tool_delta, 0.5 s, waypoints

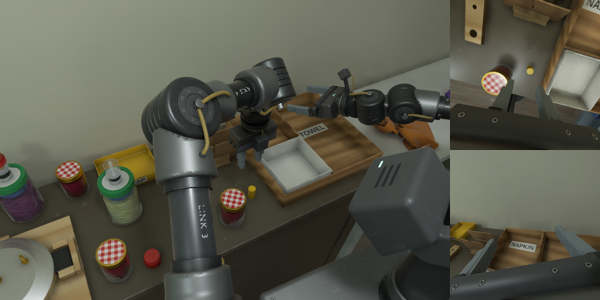R 250 665 847, -74 34 58, 62 0 79, 110. L 83 688 614, -1 100 0, 86 1 50, 42. Base. Camera 855, 2 73 69, 100 -3 0

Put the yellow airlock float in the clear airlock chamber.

R500499501 L494519595499500497500 B500500500
